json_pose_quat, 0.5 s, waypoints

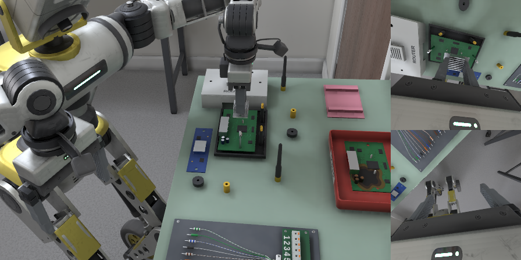R 301 -221 213, 0 0 -100, 0 -100 0, 110. L 334 235 103, 0 0 -100, 44 -90 1, 33. Base. Camera 733 -459 725, -46 60 -66, 82 56 -7
{"right": {"position": [0.301, -0.221, 0.213], "rotation": [0.001, -1.000, 0.000, 0.000], "gripper": 0.110}, "left": {"position": [0.334, 0.235, 0.103], "rotation": [0.002, 0.975, 0.224, 0.002], "gripper": 0.033}, "base": [0.000, 0.000, 0.000]}

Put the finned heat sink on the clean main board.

{"left": {"position": [0.334, 0.241, 0.097], "rotation": [0.001, 0.975, 0.224, 0.002], "gripper": 0.027}}
